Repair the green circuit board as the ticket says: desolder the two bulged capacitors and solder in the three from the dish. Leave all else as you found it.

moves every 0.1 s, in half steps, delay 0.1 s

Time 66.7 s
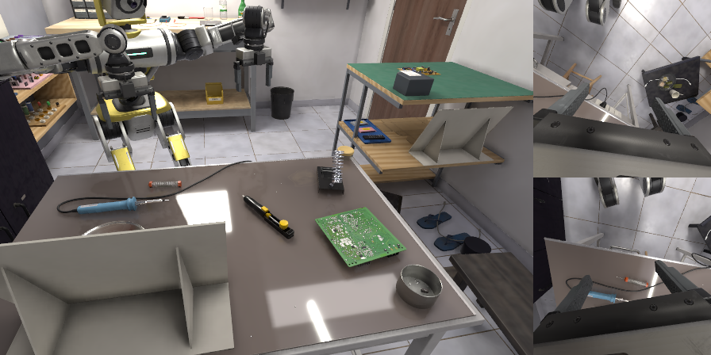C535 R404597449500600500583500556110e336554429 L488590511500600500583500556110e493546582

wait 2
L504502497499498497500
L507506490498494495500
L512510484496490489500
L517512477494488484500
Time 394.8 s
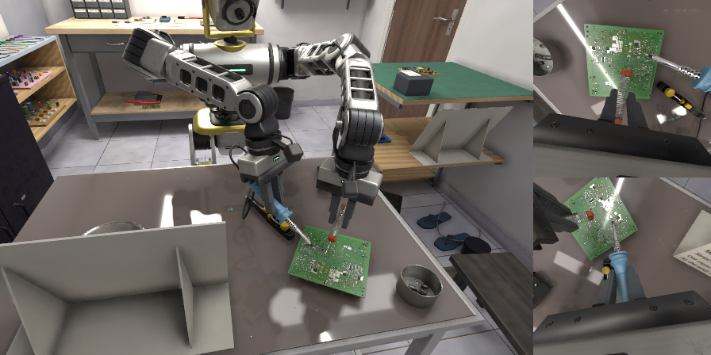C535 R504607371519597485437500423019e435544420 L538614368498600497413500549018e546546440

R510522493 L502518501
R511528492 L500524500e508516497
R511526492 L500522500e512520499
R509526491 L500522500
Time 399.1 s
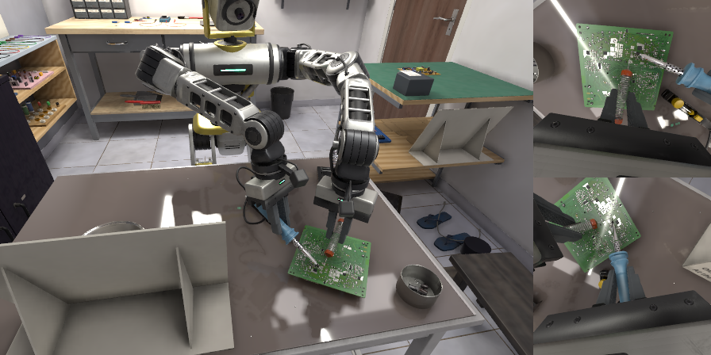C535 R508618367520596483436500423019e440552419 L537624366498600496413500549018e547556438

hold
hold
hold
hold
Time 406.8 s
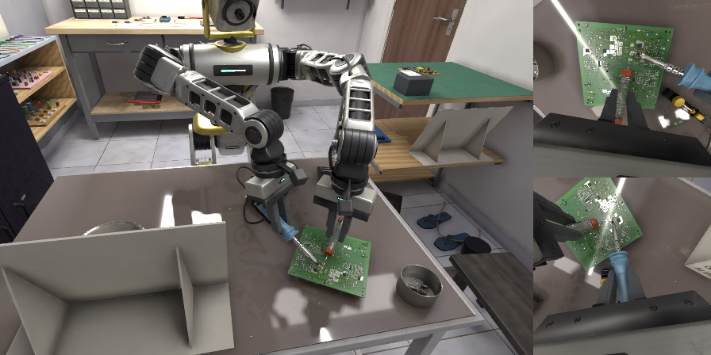C535 R508618368521596483436500423019e439551419 L537623367499600497413501550018e550556439

R499500502 L507488510
R496492503e503486504 L502492505
R496482505e498480504
R496484503
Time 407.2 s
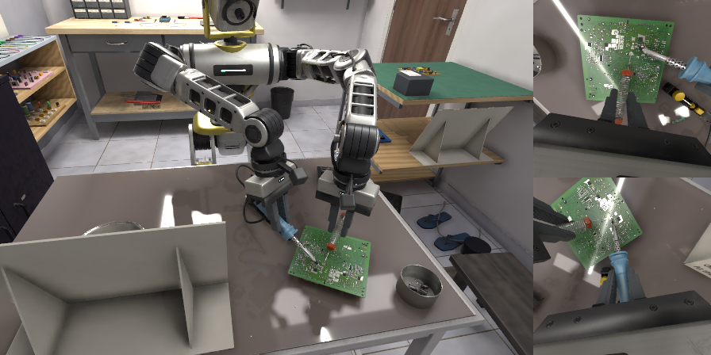C535 R507617369520597484436500423019e439550419 L539621369499600497413501550018e552554440

hold
hold
hold
R499498526 L497500521
R495498553498498499500 L496500542
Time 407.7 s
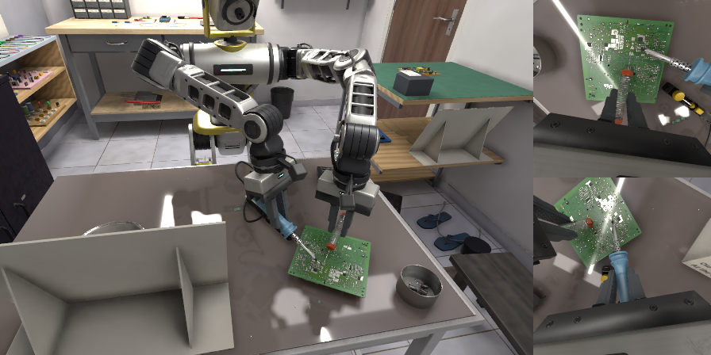C535 R507616369520597484436500423019e439549419 L538622369499600497413500550018e552554440

R493496563 L496496551501498503500
R493498558 L494498550
R495504544 L492500549
R498508528 L493500548
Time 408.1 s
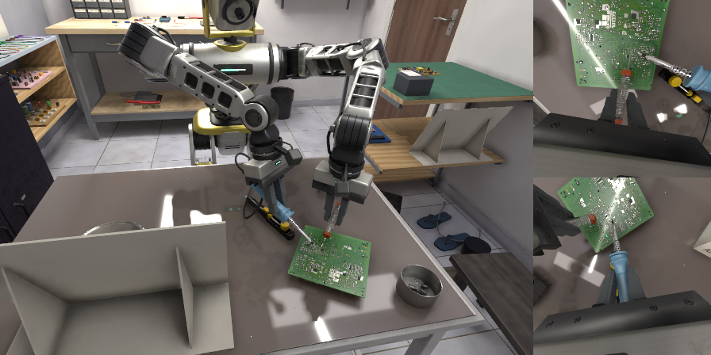C535 R506615381521596483437500422019e433540420 L537621379498600498413500549018e561548446

R501514512 L495500529
R502516501
L500500500
R503504499
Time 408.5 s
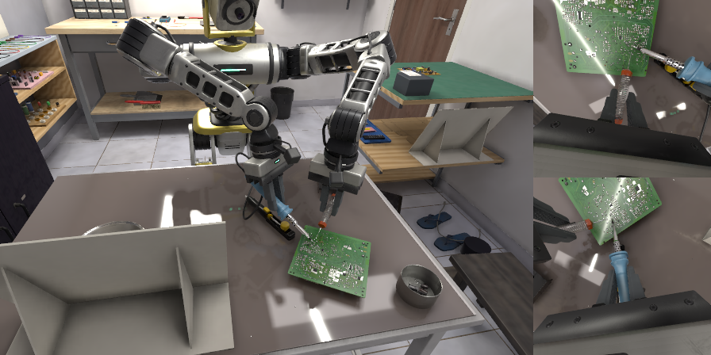C535 R506618385520596483437500422019e432540420 L536621386498600498413499549018e565545450

hold
hold
hold
hold
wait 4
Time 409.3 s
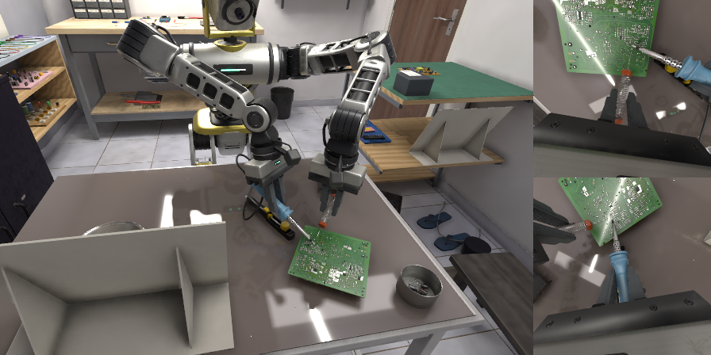C535 R506618384521596483437500422019e433540420 L537621386498600498413499549018e565545450

hold
hold
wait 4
L500508496e502514496
L497514492e501520494
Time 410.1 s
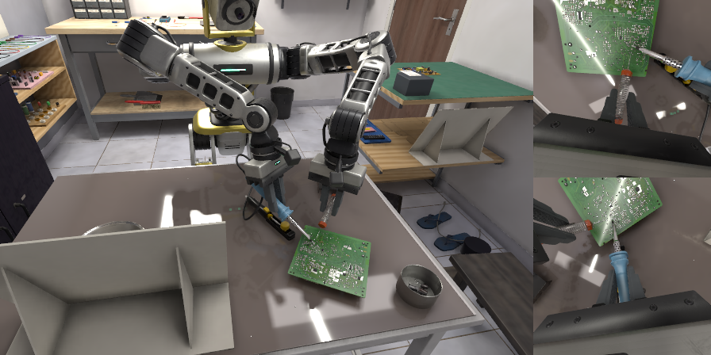C535 R506618384521596483437500422019e433540420 L536621386498600498413499549018e565545450

L496514494e500516496
L496508494
L498508495
L498506495
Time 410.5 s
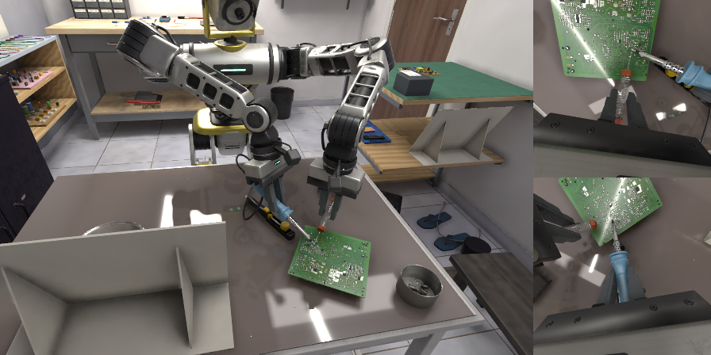C535 R506618385521596483437500422019e433540420 L536623384498600497413499549018e565548449

hold
hold
hold
hold
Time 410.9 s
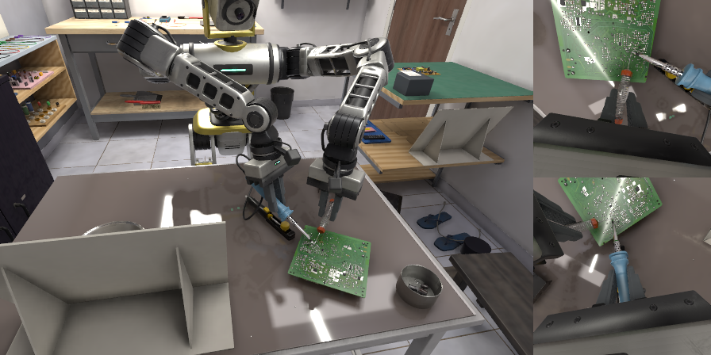C535 R506618385521596483437500423019e433540420 L536623383498600497413499549018e565549448

hold
hold
hold
hold
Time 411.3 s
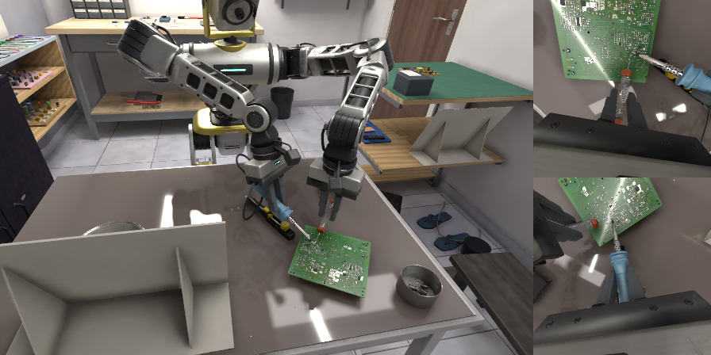C535 R506618385521596483437500423019e433540420 L536623383498600497413499549018e565549448

hold
hold
hold
hold
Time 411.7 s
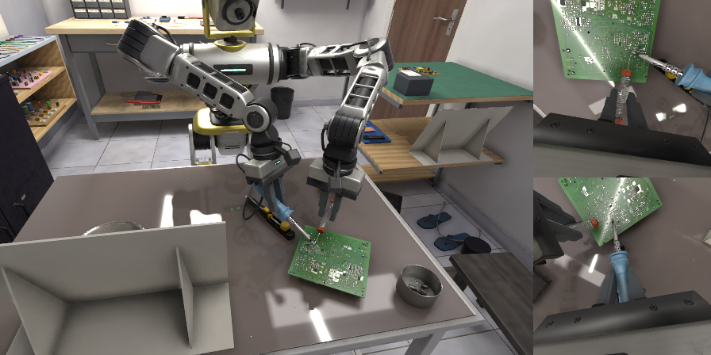C535 R506618385521596483437500423019e433540420 L536623383498600497413499549018e565549448

hold
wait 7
L503500504
L503494508
L504490511
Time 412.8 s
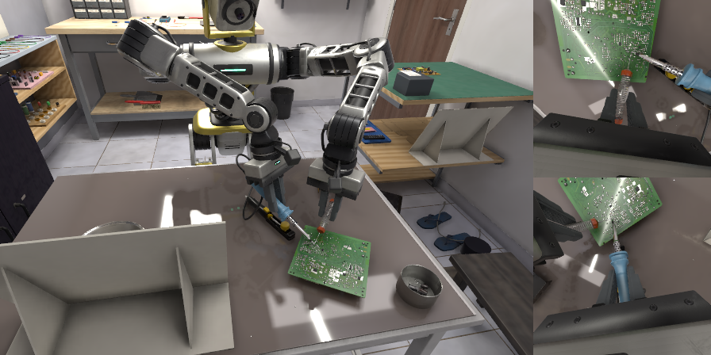C535 R506618385521596483437500423019e433540420 L536623384498600497413499549018e565549448

R497500501 L505488509
R496490503 L504492506
R496482505
R496484503 L500500500
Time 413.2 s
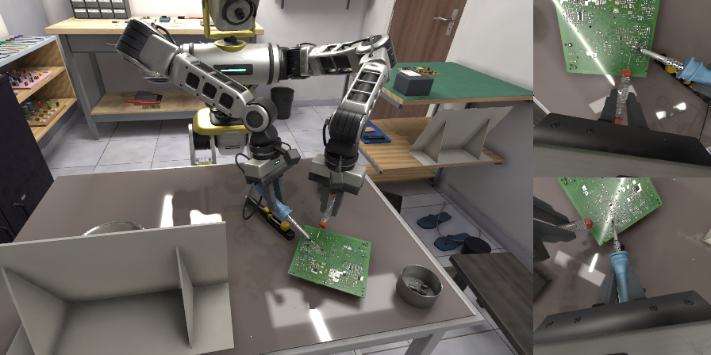C535 R506618385520596483437500422019e432540420 L537621386498600498413499549018e567547450

hold
hold
hold
R502504501 L500498504499500497500
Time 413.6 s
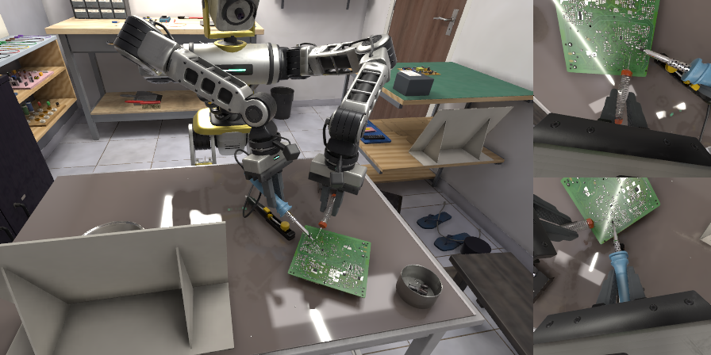C535 R505616385520597484437500422019e432539421 L537621386498600498413499549018e567547450

R504510502 L501498507
R505514503 L502498505
R505512503
R502508501500502500500
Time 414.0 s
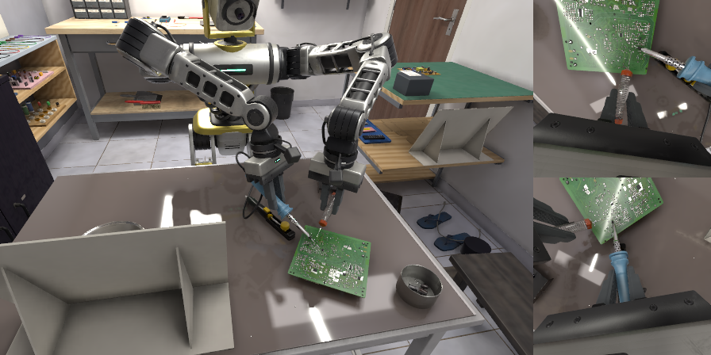C535 R506618386520597484437500422019e432539421 L537621387499600498413501549018e567546451

hold
R499502502501500503500
hold
hold
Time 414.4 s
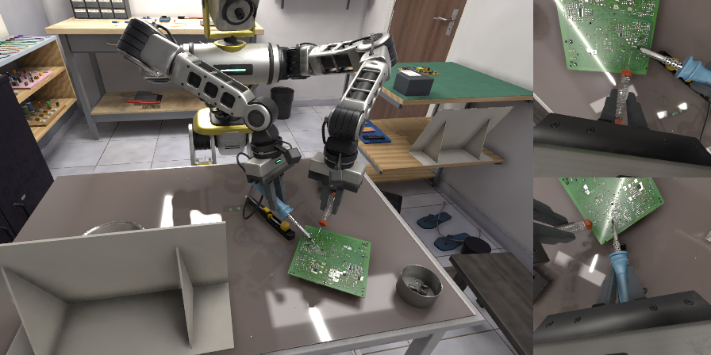C535 R506618386520596483436500423019e433540421 L537621387499600498413500549018e567546451

hold
hold
hold
hold
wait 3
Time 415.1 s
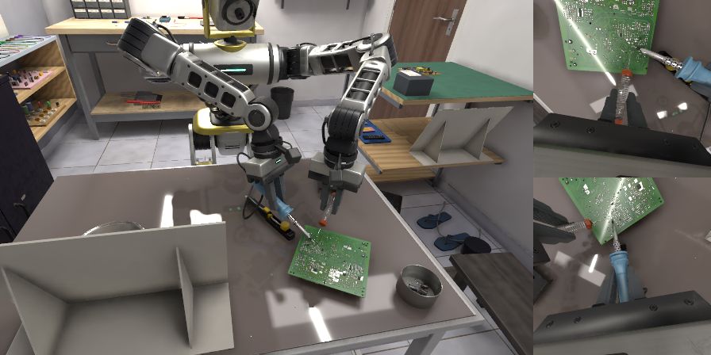C535 R506618386520596483436500423019e433540421 L537621387499600498413500549018e567546451

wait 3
L500502500
L499508497
L496514494
L497514492
L499508493
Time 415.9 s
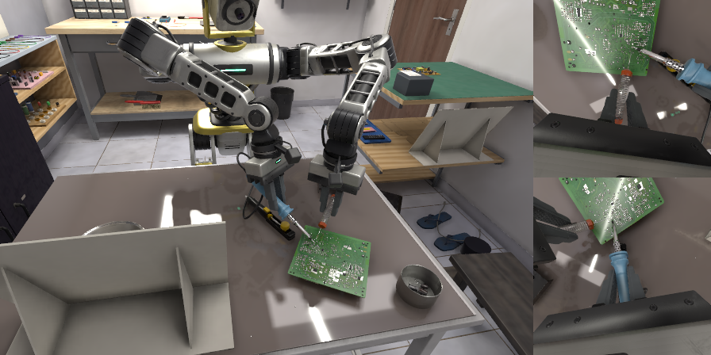C535 R506618386520596483436500423019e433540421 L536623386499600498413500549018e567547450

L498506495
L496506494
hold
hold
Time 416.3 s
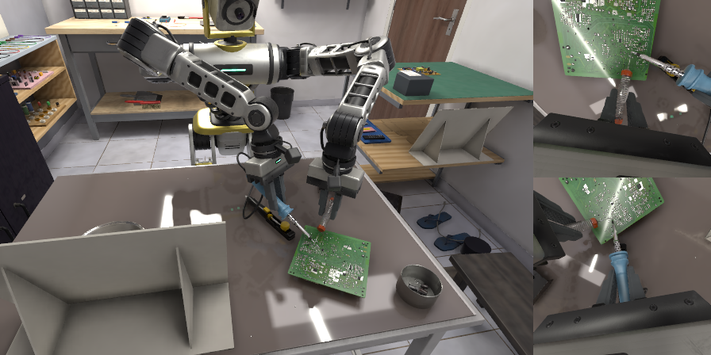C535 R506618386520596483436500423019e433540421 L536623384499600497413501549018e566548449

L501504503
hold
hold
hold
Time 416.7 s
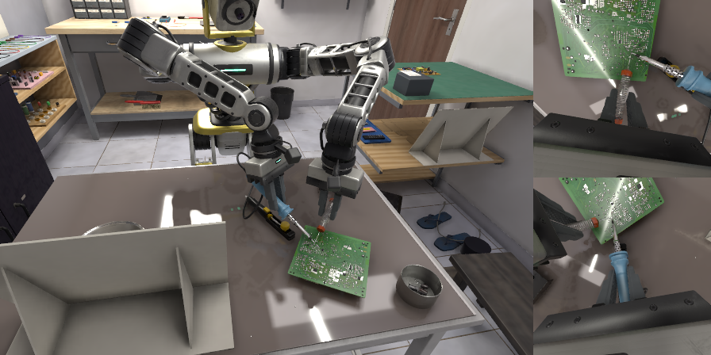C535 R506618386520596483436500423019e433540421 L536623384499600497413501549018e565548449

hold
hold
hold
hold
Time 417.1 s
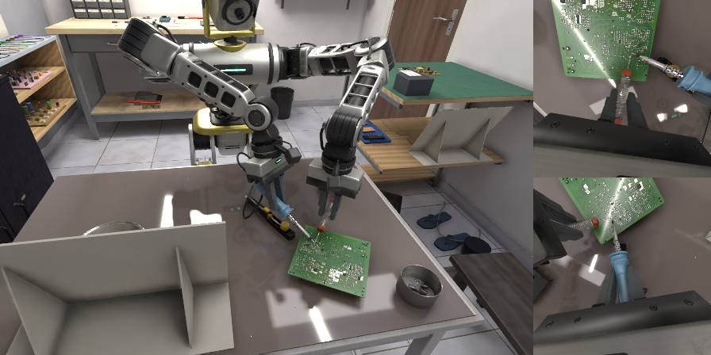C535 R506618386520596483436500423019e433540421 L536623384499600497413501549018e565548449

hold
hold
hold
hold
